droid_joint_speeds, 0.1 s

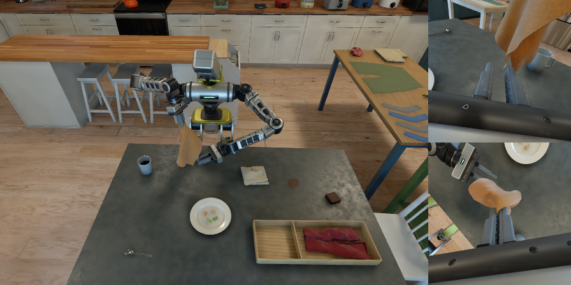R joints 132 34 -99 88 -58 88 -14, 456 -110 411, 20 23 -95, 92 -36 11, 2. L joints 69 41 -94 106 132 4 -62, 482 -35 167, 42 -89 -17, -90 -43 0, 18. Torso joints 361. Base. Camera 1451 108 1210, -73 -4 -68, -5 100 -1

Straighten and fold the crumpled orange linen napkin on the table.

[0.00, 0.00, 0.00, 0.00, 0.00, 0.00, 0.00, 0.95, -0.14, -0.10, 0.17, -0.15, -0.08, -0.17, -0.02, 0.83, -0.001, 0.000, 0.000, 0.00]
